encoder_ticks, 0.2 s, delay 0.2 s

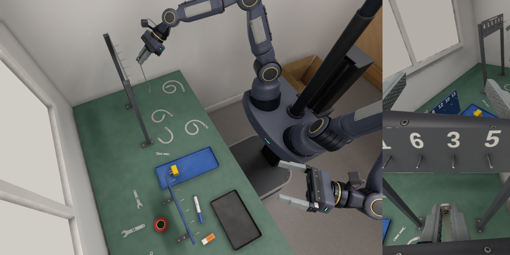R joints 25 16 0 80 19 34 129, 599 -449 446, 77 6 -63, 9 -100 1, 12. L joints 31 -7 -7 115 75 75 43, 421 280 529, 71 -70 -7, -68 -67 -30, 110. Torso joints 584. Base. Camera 735 328 1144, -23 -45 -86, -89 45 0
2332,2231,2045,2960,2269,2437,3515,12,2400,1968,1966,3352,2901,2899,2542,110,584,0,0,2048

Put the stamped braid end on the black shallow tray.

2241,2184,2058,3115,2233,2352,3548,0,2400,1969,1966,3351,2901,2899,2542,110,584,0,0,2048
